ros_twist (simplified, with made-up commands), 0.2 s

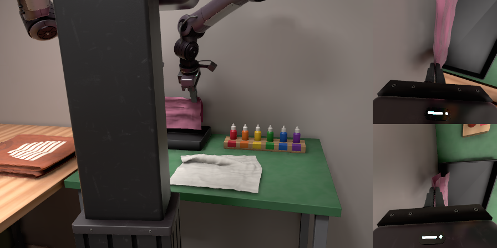R 612 -57 155, 40 -7 -91, -90 16 -40, 3. L 645 137 153, 39 -7 -92, -91 15 -40, 2. Base. Camera -594 -161 416, 95 11 -29, 10 -99 -4

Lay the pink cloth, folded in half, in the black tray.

right_twist: {linear: {x: 0.022, y: -0.004, z: -0.089}, angular: {x: 0.00, y: 0.00, z: 0.00}}
right_gripper: {position: 0.004}
left_twist: {linear: {x: 0.026, y: -0.004, z: -0.084}, angular: {x: 0.00, y: 0.00, z: 0.00}}
left_gripper: {position: 0.004}
cmd_vel: {linear: {x: 0.000, y: 0.000}, angular: {z: 0.00}}
